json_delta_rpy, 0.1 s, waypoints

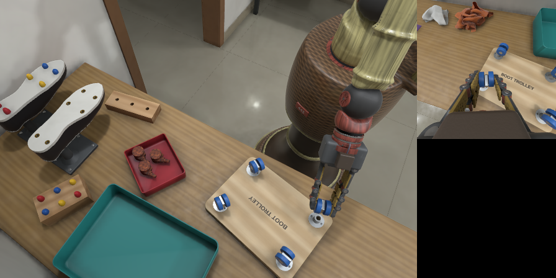R 446 305 148, 43 39 -81, 67 -74 0, 34. Base. Camera 807 353 881, -26 -44 -86, -83 55 -3

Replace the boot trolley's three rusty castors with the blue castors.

{"arm": {"position": {"x": -3.8, "y": 19.8, "z": -24.4}, "rotation": {"roll": 0.5, "pitch": -0.1, "yaw": 0.5}, "grip": 0.00}, "base": {"forward": 0.6, "left": -0.6, "turn_left": 0.0}}
